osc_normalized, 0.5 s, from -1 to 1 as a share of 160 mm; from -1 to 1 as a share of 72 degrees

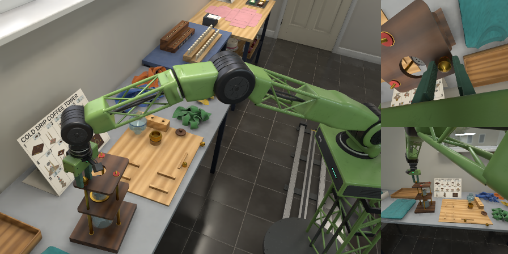R 1097 324 318, 0 0 -100, 38 93 0, 32. Base. Camera 816 1062 1189, -4 -78 -63, -99 -3 10

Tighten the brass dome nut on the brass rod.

[0.000, 0.000, 0.000, 0.001, 0.000, 0.604, 0.38, 0.000, 0.000, 0.000]
